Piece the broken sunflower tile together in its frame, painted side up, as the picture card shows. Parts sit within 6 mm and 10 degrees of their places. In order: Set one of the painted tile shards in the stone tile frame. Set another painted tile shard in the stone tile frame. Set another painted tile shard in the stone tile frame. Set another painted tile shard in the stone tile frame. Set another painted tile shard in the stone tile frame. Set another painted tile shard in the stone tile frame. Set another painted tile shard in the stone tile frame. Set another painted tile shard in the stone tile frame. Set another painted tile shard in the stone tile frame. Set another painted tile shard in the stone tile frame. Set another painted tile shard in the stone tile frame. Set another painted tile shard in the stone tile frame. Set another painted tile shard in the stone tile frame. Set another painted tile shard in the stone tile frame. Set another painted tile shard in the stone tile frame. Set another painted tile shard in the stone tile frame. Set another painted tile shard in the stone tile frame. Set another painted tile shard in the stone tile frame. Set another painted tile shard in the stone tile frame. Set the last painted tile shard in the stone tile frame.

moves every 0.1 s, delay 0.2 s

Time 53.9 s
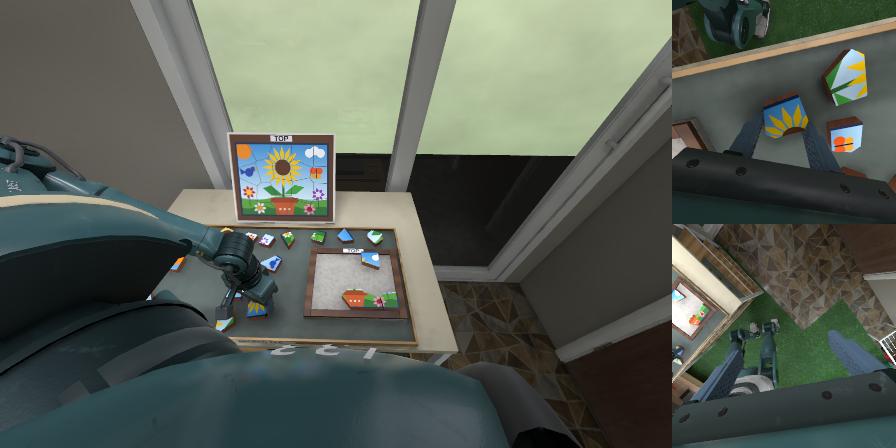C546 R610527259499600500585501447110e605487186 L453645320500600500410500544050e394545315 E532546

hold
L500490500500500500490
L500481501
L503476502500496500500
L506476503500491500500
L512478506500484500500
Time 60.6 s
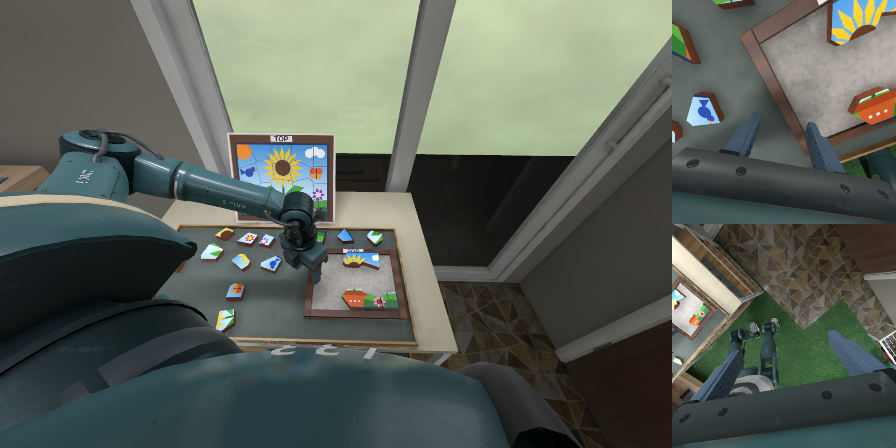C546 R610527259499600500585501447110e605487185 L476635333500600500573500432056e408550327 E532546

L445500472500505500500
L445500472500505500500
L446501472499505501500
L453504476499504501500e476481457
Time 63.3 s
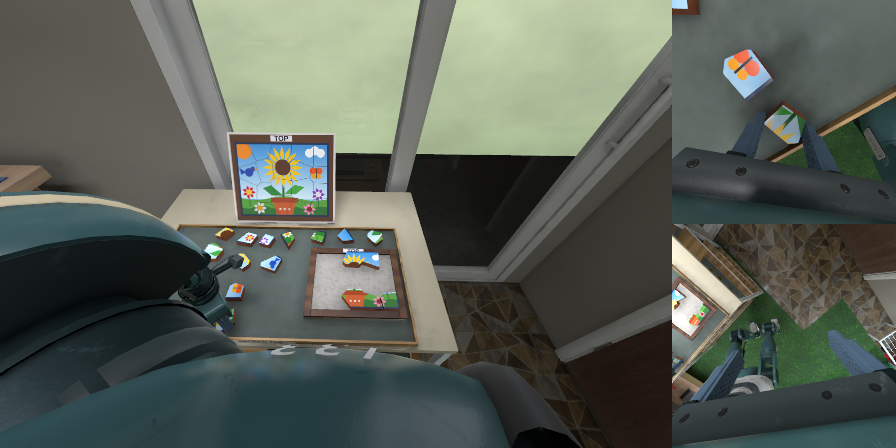C546 R610526259499600500585501447110e605487186 L434645311501600499564499423047e384536297 E532546

L500490500500500500490
L501481500500501500500
L505476502500504500500
L512476504500508500500
L523478507500515500500
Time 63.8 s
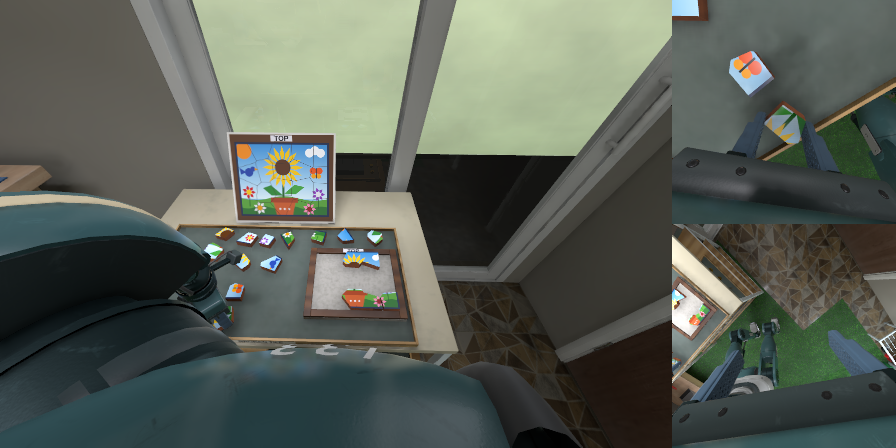C546 R610526259499600500585501447110e605487186 L435639312501600500562499421047e382533293 E532546

L535482510500523500500
L549489515500533500500
L560496518500540500500
L566500519500544500500
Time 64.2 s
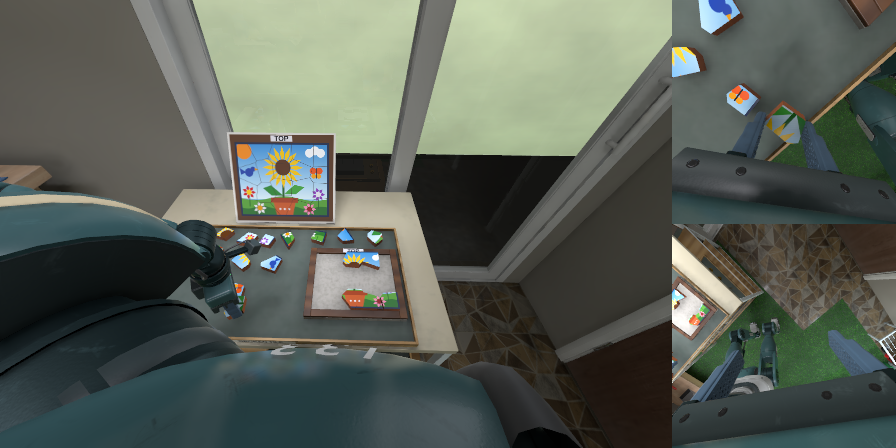C546 R610526259499600500585501447110e605487186 L448631316500600500533499406047e386537302 E532546

L566501519500544500500e551527558
L565500519500543500500
L564499520501543500500
L565500518500544499500
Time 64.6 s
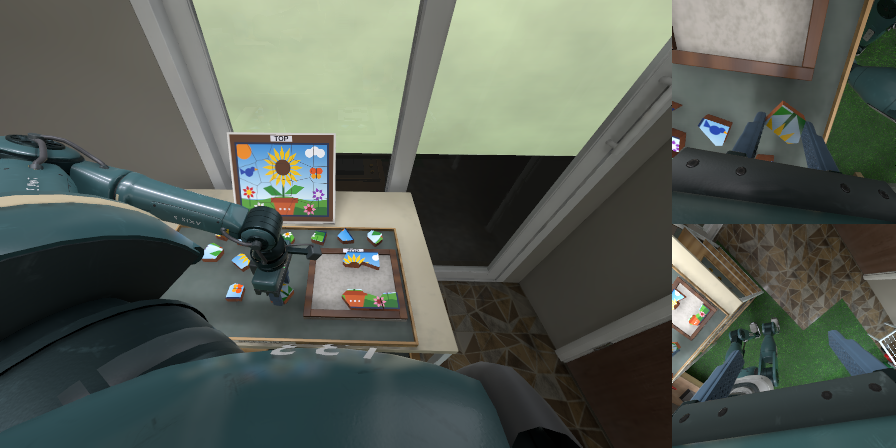C546 R610527259499600500585500447110e605487185 L475631324499600499471499404047e406549325 E532546

L564501518500544499500
L556504516500538500500
L545508513500531500500
L533509510500523499500e535502509
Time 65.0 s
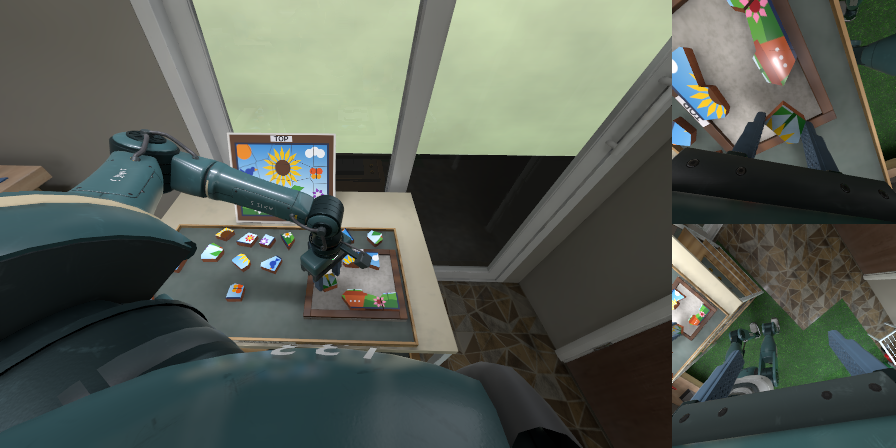C546 R610527259499600500585500447110e605487185 L501632331499600500422499438047e431554338 E532546

L523508507500516499500e524502505
L514505504501510500500
L507503501500505500500
hold
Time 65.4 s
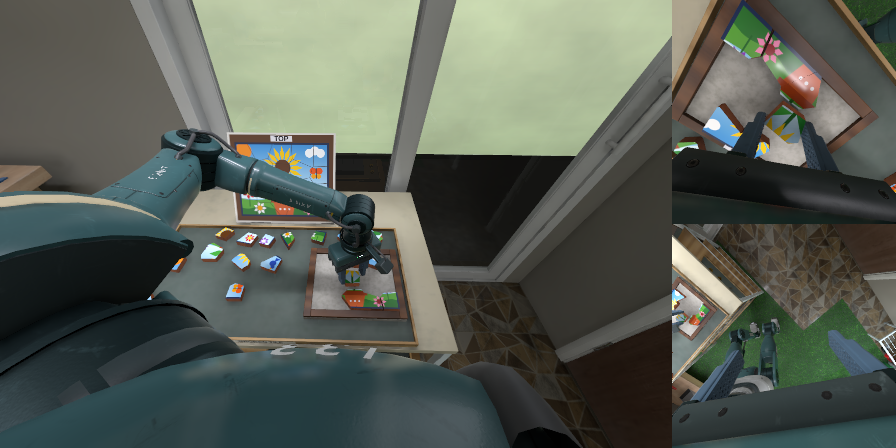C546 R610527259499600500585501447110e605487185 L512635334499600500408499460047e442556340 E532546

L500501500
hold
hold
hold
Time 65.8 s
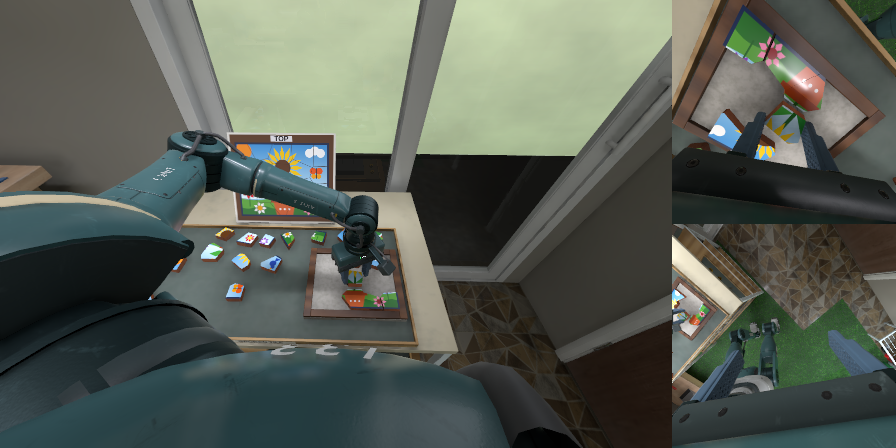C546 R610527259499600500585501447110e605487185 L512636334499600500408499462047e443556341 E532546

L500501501
L500503501
L500504500
L500505500
L500505500
L500505500
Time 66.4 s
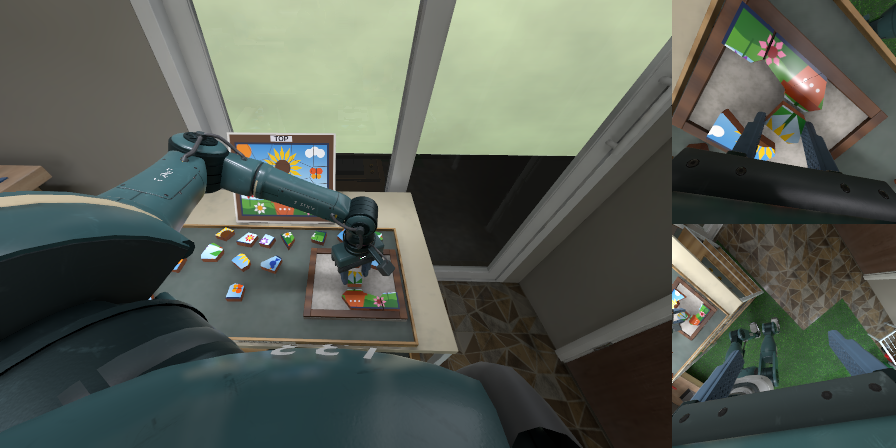C546 R610527259499600500585501447110e605487185 L512637335499600500408499461047e443557340 E532546

L500505499
L500505499
L500505499
L500505499
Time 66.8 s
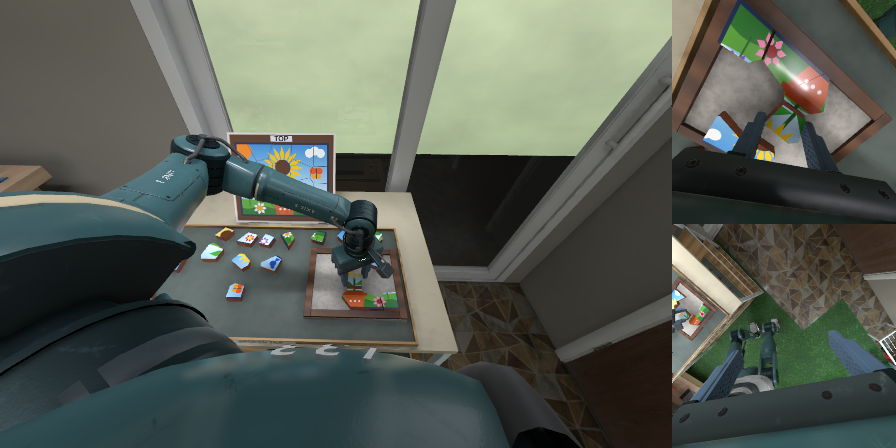C546 R610527259499600500585501447110e605487185 L512639334499600500408499461047e443558340 E532546

L500505499
L500505500
hold
hold
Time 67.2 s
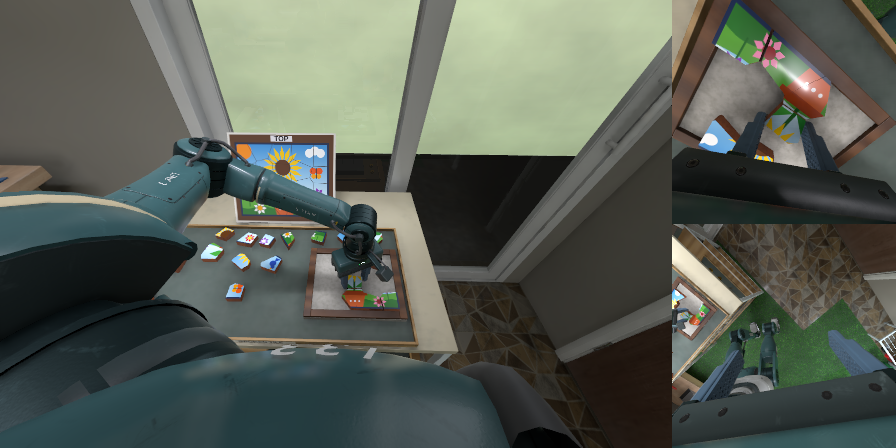C546 R610527259499600500585501447110e605487185 L512641334499600500408499462047e444559340 E532546

hold
L500500500500500500510
L500500500500500500506
hold
hold
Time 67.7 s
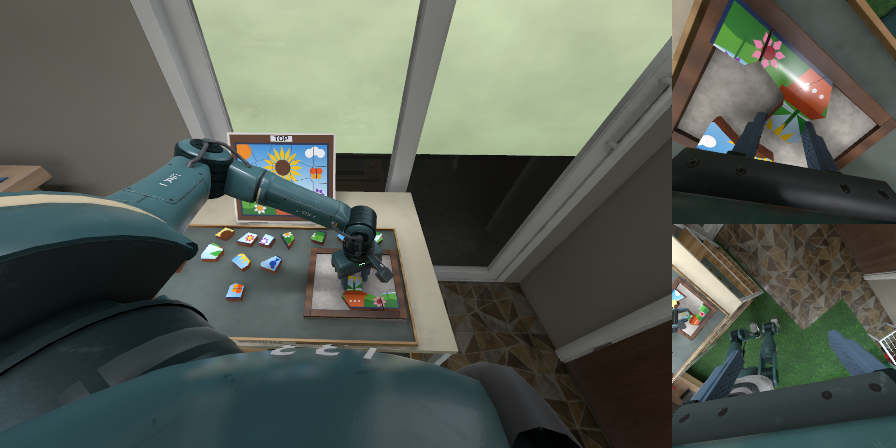C546 R610527259499600500585501447110e605487185 L512642334499600500408499461053e444559340 E532546

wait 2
L500491500
L500483501
L499481505
L499486510500500500495
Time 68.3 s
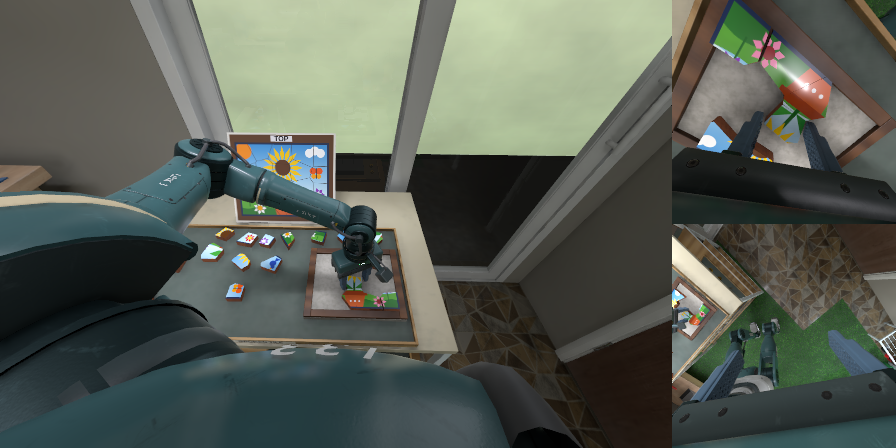C546 R610527259499600500585501447110e605487185 L512639334499600500408499461053e443557340 E532546

L498492520500499500500
L496497530500498500500
L494500542500497500500
L493501550501497500500
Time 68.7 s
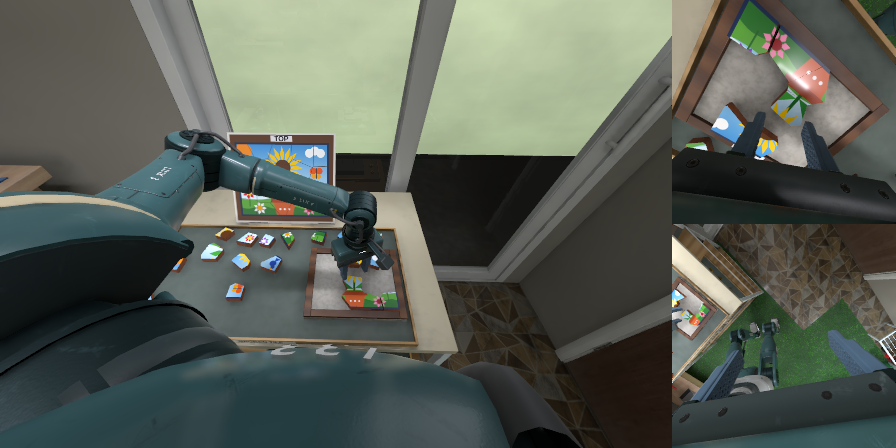C546 R610527259499600500585501447110e605487186 L512634340499600500408499461048e441555341 E532546

L493500555501497500500
L494501554500497500500
L494504548500497500500
L494507538
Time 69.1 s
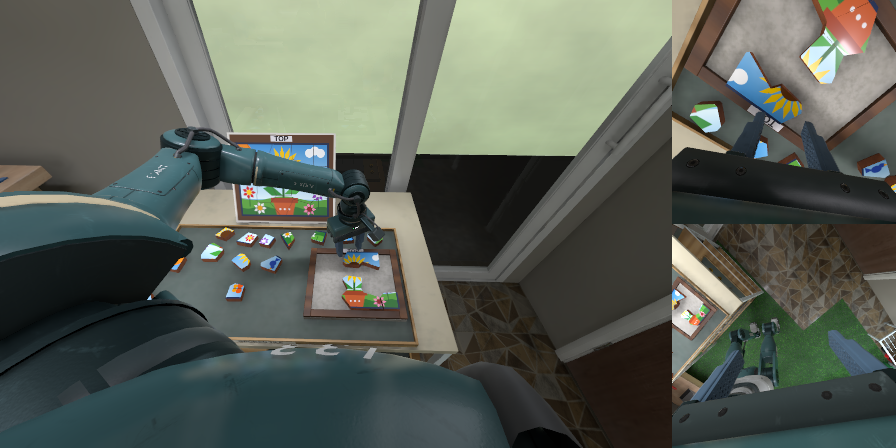C546 R610527259499600500585501447110e605487185 L509634361499600500410500457048e443555341 E532546

L496508528501498500500
L498507519
L499506511
L499504506
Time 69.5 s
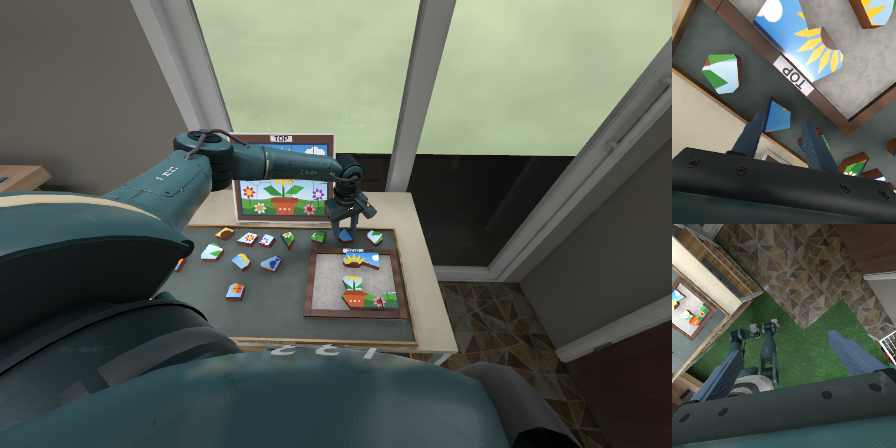C546 R610527259499600500585501447110e605487185 L507637376500600500411500454048e447557341 E532546

hold
L500500501
hold
hold
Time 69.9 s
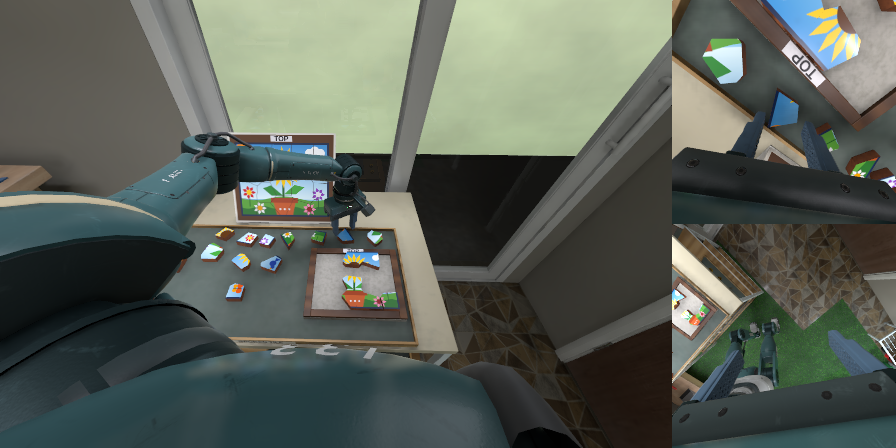C546 R610527259499600500585501447110e605487186 L507638378499600500411500453048e448557341 E532546

L499507500500501499500
L498514501500503499500
L498517501
L500513500
L500508500
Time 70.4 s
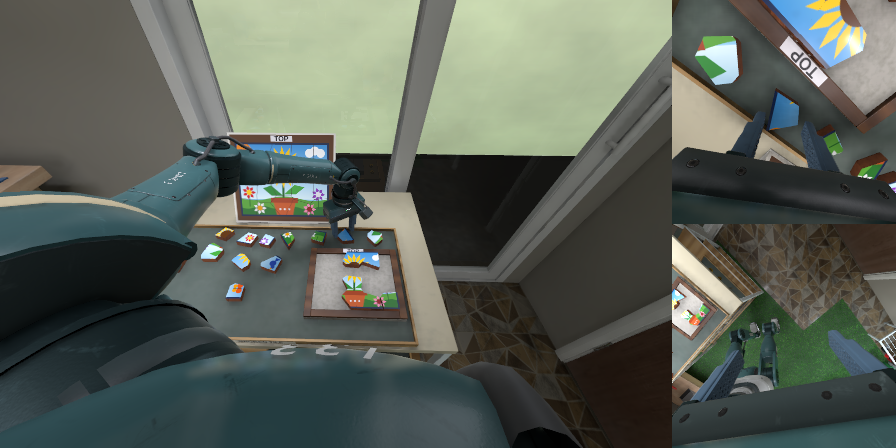C546 R610527259499600500585501447110e605487185 L507643379500600500410501456048e448559340 E532546

L500504500
hold
hold
L500500500500500500484
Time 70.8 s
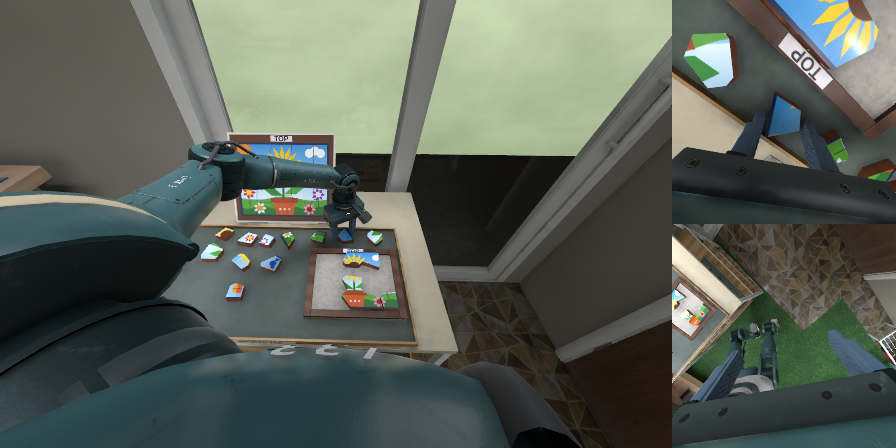C546 R610527259499600500585501447110e605487185 L507645379500600501410501456048e449561340 E532546

hold
hold
hold
hold
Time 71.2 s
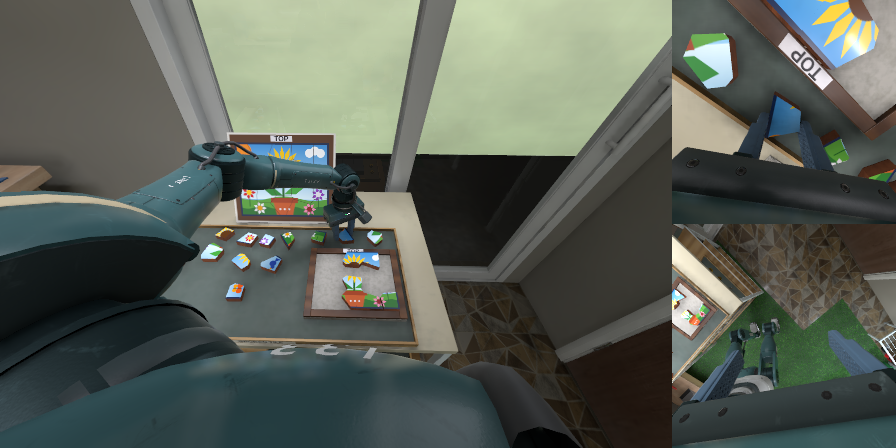C546 R610527259499600500585501447110e605487185 L507645379500600501410501456038e449561340 E532546

hold
L500490500500500500490
L500480500
L500474498500497500500
L499476495500493500500
L497479490500486500500e486485501
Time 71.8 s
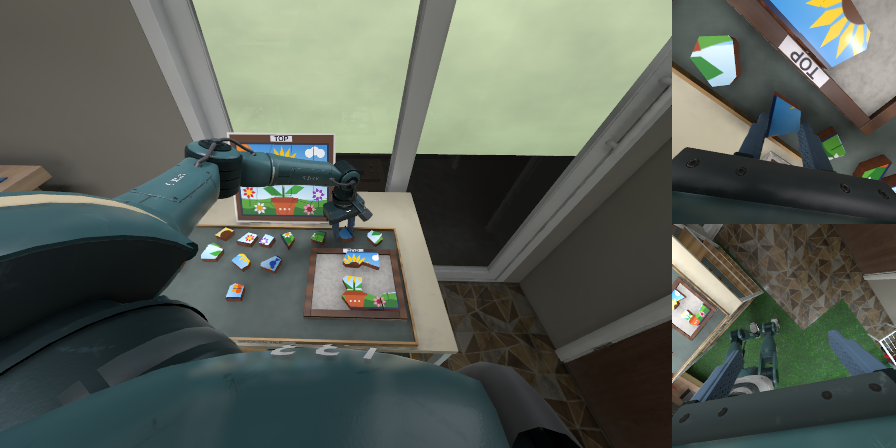C546 R610527259499600500585501447110e605487185 L506640379500600501410501455038e447558341 E532546

L495484484500479500500
L492490477500471500500
L491496471499465500500
L491499469499461500500
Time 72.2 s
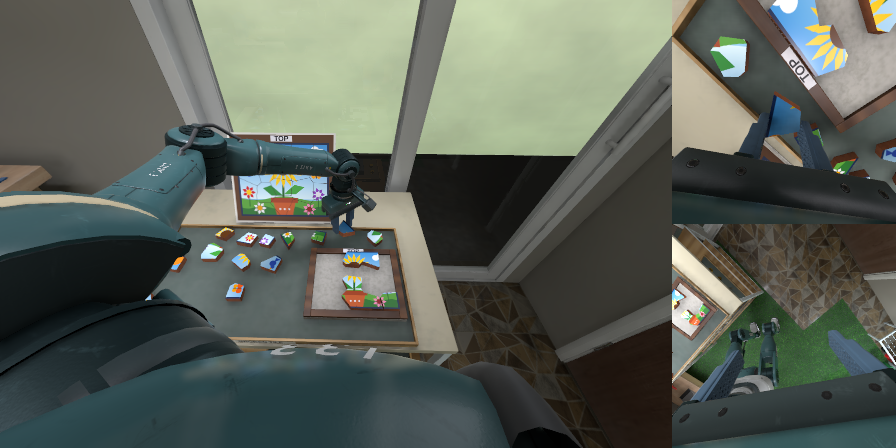C546 R610527259499600500585501447110e605487186 L505632373500600501423501436038e440553341 E532546

L491501470500462500500
L492504473500466500500
L493508478499472500500
L495510484499479500500
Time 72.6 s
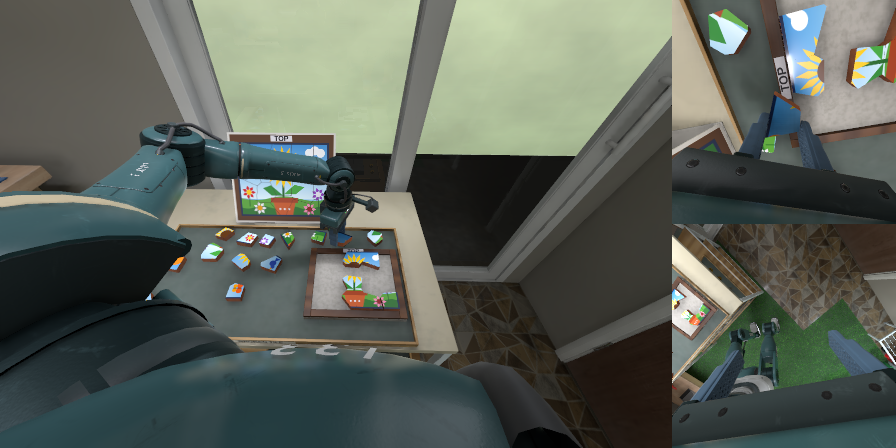C546 R610527259499600500585501447110e605487186 L501632361500600501467501406038e433553339 E532546

L497508489500486499500
L498505493500492500500
L499503496500495500500
hold
